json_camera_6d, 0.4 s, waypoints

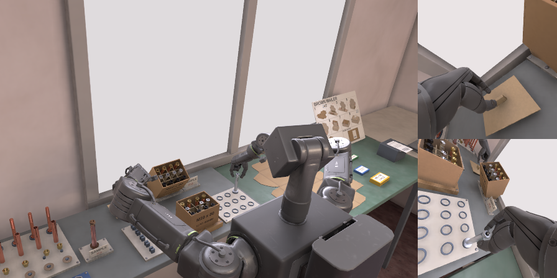R 122 156 1562, -8 88 46, -99 -13 7, 13, tips 12 21 105, 12 57 106, 5 36 62, -8 33 55, -18 33 50. L -326 228 1424, -14 84 53, 67 47 -57, 9, tips 13 -24 105, 13 -54 106, 6 -36 63, -8 -34 56, -18 -33 50. Base. Camera 952, 8 -88 -46
{"right": {"position": [0.122, 0.156, 1.562], "rotation": [-0.125, 0.453, -0.883, -0.989, -0.132, 0.073], "gripper": 0.013, "thumb": [0.012, 0.021, 0.105], "index": [0.012, 0.057, 0.106], "middle": [0.005, 0.036, 0.062], "ring": [-0.008, 0.033, 0.055], "little": [-0.018, 0.033, 0.050]}, "left": {"position": [-0.326, 0.228, 1.424], "rotation": [0.729, -0.273, 0.627, 0.670, 0.472, -0.573], "gripper": 0.009, "thumb": [0.013, -0.024, 0.105], "index": [0.013, -0.054, 0.106], "middle": [0.006, -0.036, 0.063], "ring": [-0.008, -0.034, 0.056], "little": [-0.018, -0.033, 0.050]}, "base": [0.000, 0.000, 0.000]}

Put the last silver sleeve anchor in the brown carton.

{"right": {"position": [0.122, 0.157, 1.562], "rotation": [-0.125, 0.454, -0.882, -0.989, -0.131, 0.073], "gripper": 0.002, "thumb": [0.012, 0.029, 0.105], "index": [0.013, 0.049, 0.106], "middle": [0.005, 0.036, 0.063], "ring": [-0.008, 0.033, 0.055], "little": [-0.017, 0.033, 0.049]}, "left": {"position": [-0.326, 0.228, 1.424], "rotation": [0.729, -0.274, 0.627, 0.670, 0.473, -0.573], "gripper": 0.009, "thumb": [0.013, -0.024, 0.105], "index": [0.012, -0.054, 0.106], "middle": [0.006, -0.036, 0.063], "ring": [-0.009, -0.034, 0.055], "little": [-0.018, -0.033, 0.051]}, "base": [0.000, 0.000, 0.000]}
